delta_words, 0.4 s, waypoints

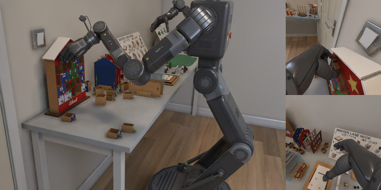R 123 250 1928, -17 86 -47, -94 0 35, 96, tips 15 -12 123, 21 106 124, 4 106 125, -13 107 122, -28 104 102. L -367 309 1282, -67 70 26, 35 -1 94, 23, tips 15 -18 124, 15 -68 126, 7 -45 63, -10 -43 56, -22 -42 51. Base. Camera 587, 1 35 94, 100 -3 0

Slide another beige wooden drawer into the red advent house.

R left 1 L right 22 down 6 near 21 tipaway 0 open 21t500515500i500481500m500502507r500501504l500501503 B500500500
